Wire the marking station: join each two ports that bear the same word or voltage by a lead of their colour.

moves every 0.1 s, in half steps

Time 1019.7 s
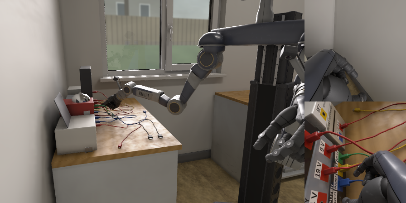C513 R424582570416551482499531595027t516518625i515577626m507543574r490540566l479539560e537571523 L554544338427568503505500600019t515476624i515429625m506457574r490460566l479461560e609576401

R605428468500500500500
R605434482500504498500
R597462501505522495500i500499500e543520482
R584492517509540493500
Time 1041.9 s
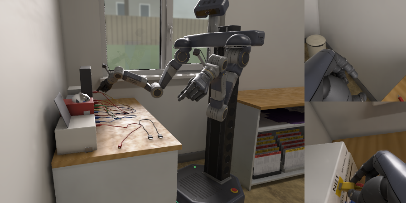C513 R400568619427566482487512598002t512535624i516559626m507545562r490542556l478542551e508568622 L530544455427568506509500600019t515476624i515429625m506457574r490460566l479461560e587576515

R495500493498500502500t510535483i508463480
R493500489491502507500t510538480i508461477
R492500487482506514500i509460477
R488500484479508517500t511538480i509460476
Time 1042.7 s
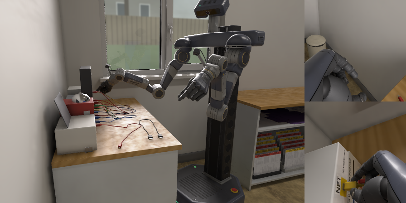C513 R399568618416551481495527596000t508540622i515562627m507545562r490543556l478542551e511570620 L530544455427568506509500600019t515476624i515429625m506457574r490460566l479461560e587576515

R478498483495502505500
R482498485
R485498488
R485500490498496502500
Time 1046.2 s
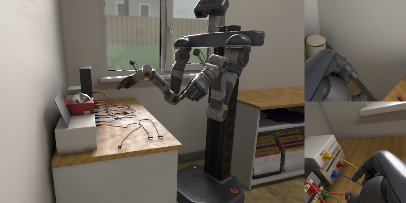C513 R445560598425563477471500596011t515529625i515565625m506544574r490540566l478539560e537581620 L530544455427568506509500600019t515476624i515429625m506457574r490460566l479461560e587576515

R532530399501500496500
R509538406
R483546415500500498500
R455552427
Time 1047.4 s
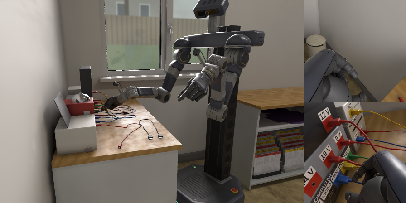C513 R421589571425562477471500596011t515529625i515565625m506544574r490540566l478539560e520575612 L530544455427568506509500600019t515476624i515429625m506457574r490460566l479461560e587576515

R496502514
R495498522
R492498527
R489500537500500502500
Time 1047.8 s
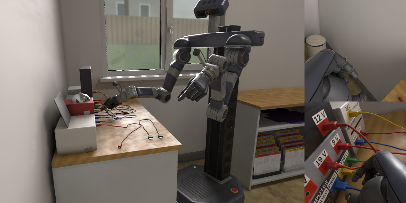C513 R419589576424561477471500596011t515529625i515564625m506544574r490540566l478539560e521576614 L530544455427568506509500600019t515476624i515429625m506457574r490460566l479461560e587576515

R488500543
R484504542497500504500
R483510538497498504500i500501500
R484514526
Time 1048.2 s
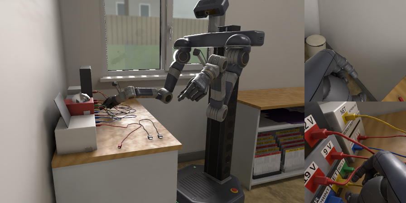C513 R415590585423559476470500595011t515529625i515564625m506544574r490540566l478539560e524577617 L530544455427568506509500600019t515476624i515429625m506457574r490460566l479461560e587576515

R486518514500498502500
R489514507
R495510503
hold
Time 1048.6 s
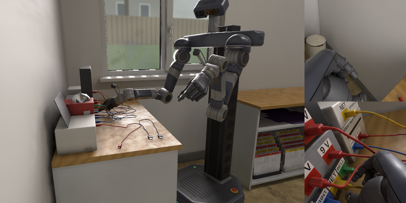C513 R413593586423559475469500595011t515529625i515565625m506544574r490540566l478539560e524577617 L530544455427568506509500600019t515476624i515429625m506457574r490460566l479461560e587576515

hold
hold
R500498498498508500500t500506500i500496500
R499496496498514500500
R499496496500512502500t500506500i500495500
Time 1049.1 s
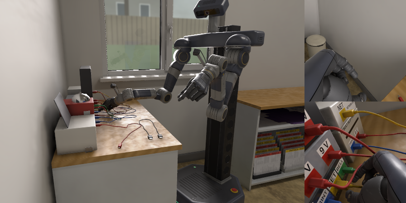C513 R413593585422559479474501597006t515533625i515562625m506544574r490540566l478539560e521576616 L530544455427568506509500600019t515476624i515429625m506457574r490460566l479461560e587576515

R500498498502506502500t500504500i501495500
Rt500503499i500497499
Rt500507498i501493498m500500498r500500499l501500499
R500498500t500502499i500498499m501500500r499500500l501500500
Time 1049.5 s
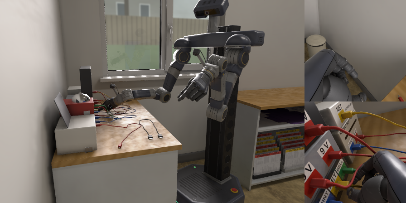C513 R413593585421558482477500597000t515538624i516558625m506544574r490540566l479539559e520575615 L530544455427568506509500600019t515476624i515429625m506457574r490460566l479461560e587576515

R498498498t501505499i501495499m500500499r500500499l500500499
R497496494496502499500t501508497i501491497m500500497r500500497l500500497
R495496491494504499500t501509497
R493496491492506499500i502490497m500500497r500500497
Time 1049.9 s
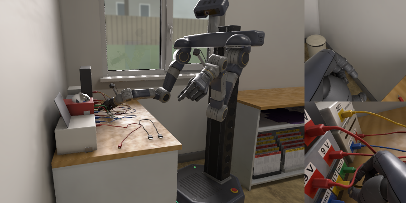C513 R413593584421558482479502598000t514540623i516557625m506544571r490540563l479539557e519575614 L530544455427568506509500600019t515476624i515429625m506457574r490460566l479461560e587576515

R489496488492506499500m500500497r500500497l501501498
R488494486492504499500m500500497l501501498
R485494488492502499500m500500497r500500497l501501498
Rm500500497r500501497l500500498
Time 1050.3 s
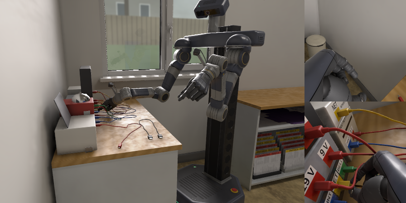C513 R412593584421559483484508598000t513541623i516557625m506544568r490540560l479540554e517574613 L530544455427568506509500600019t515476624i515429625m506457574r490460566l479461560e587576515

R485496490
Rt503507498m500500497r500501498l500500498
hold
hold
R495498495500498502500t503504499i501492497
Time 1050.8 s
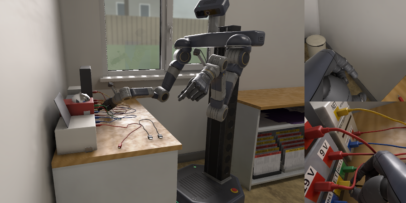C513 R412593584421559483485508598000t513541623i516557625m506544564r490541557l479540552e517573613 L530544455427568506509500600019t515476624i515429625m506457574r490460566l479461560e587576515

R502498500500500502500t503494501i500501499m500499503r500500503l500500503e499500508
R502498500t502483501i499512500m500499505r500499504l500501505
R502494500t502480501i499516500m500499509r500499508l500499506
R508486497t501482501i499516501
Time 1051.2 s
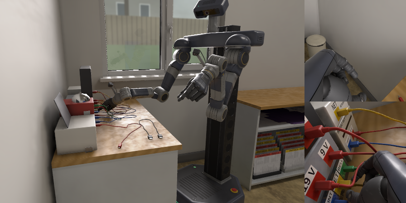C513 R412592584421559483484508598012t515528624i515567625m506543569r491540562l479540557e517574613 L529544454427568506509500600019t515476624i515429625m506457574r490460566l479461560e587576515

R517478492t500490500i500512500m500500505r499501503l500499503
R529476464t500492501i500507500r499501502
R544474441i500504500r500500501
R566458442t500500501i500501500
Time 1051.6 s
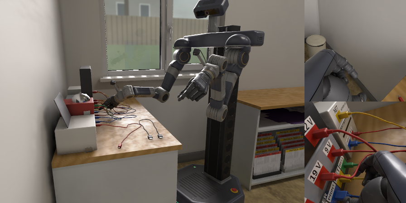C513 R418588577421559483484508598028t515518624i515579625m506543574r490540566l478539559e517574611 L530544455427568506509500600019t515476624i515429625m506457574r490460566l479461560e587576515

R587440457i500498500
R598428479t500502500i500496500
R602424494i500495500
R605432488500498498500
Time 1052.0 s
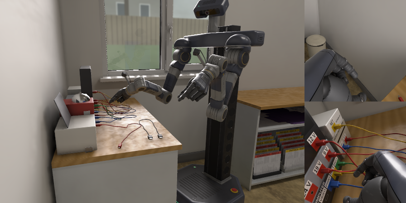C513 R438573571421559483484508598025t515520625i515576625m506543574r490540566l478539559e523576610 L530544455427568506509500600019t515476624i515429625m506457574r490460566l479461560e587576515

R597448467500494498500
R548478432502476498500
R493504404504456499500
R474514396504446499500
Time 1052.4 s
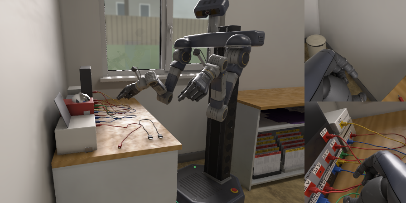C513 R449567557426560470467507594024t515520625i515574625m506543574r490540566l478539559e523576606 L530544454427568506509500600019t515476624i515429625m506457574r490460566l479461560e587576515

R485516399504444499500
R513510407504444499500
R540506415504442501500
R551504418504442501500
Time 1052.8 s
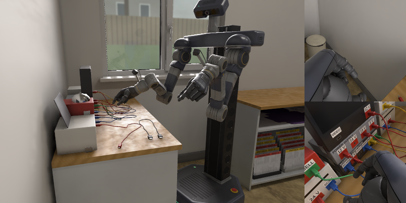C513 R451570535445562445432504573024t515520625i515574625m506543574r490540566l478539559e523576607 L530544455427568506509500600019t515476624i515429625m506457574r490460566l479461560e587576515

R551504418504444501500
R549504418504444501500
R551504418504444501500
R553504418504444499500
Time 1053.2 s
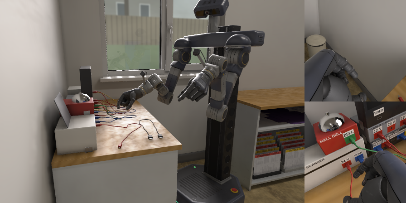C513 R464572516472565429408502539024t515520625i515574625m506543574r490540566l478539559e524577607 L530544455427568506509500600019t515476624i515429625m506457574r490460566l479461560e587576515

R557508421504444499500
R576522434504450501500e497500506
R596538450502456502500e516508514
R606546460502458502500
